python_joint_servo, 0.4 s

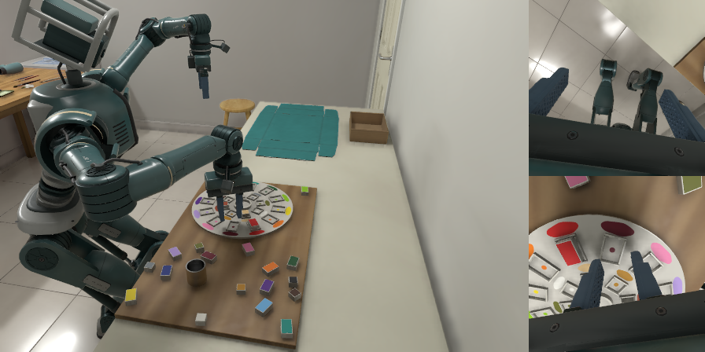R joints 112 72 -109 115 -83 89 -51, 397 -333 59, 0 0 -100, -100 -5 0, 34. L joints 134 37 -103 101 -54 98 -117, 391 144 251, 0 0 -100, 0 -100 0, 110. Torso joints 255. Base. Camera 290 -1117 607, 21 85 -48, 97 -24 1
right.servo_j([1.960, 1.254, -1.901, 2.001, -1.448, 1.555, -0.891])
right.gripper.move(0.034)
left.servo_j([2.332, 0.644, -1.790, 1.761, -0.935, 1.709, -2.047])
left.gripper.move(0.110)
torso.move(0.255)
base.move(0.000, 0.000, 0.000)

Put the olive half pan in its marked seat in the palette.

right.servo_j([1.981, 1.579, -1.867, 2.177, -1.508, 1.669, -1.143])
